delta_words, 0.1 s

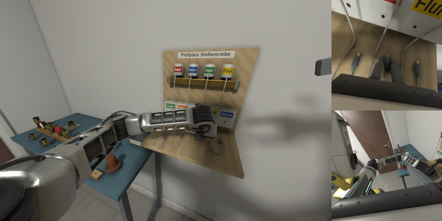R 200 -2 100, -93 25 26, 30 13 94, 110. L 156 323 424, 20 79 58, 94 0 -33, 23. Base. Camera 341, 0 41 91, 100 0 0

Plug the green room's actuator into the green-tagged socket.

L down 5 away 1 tipaway 0 B500500500
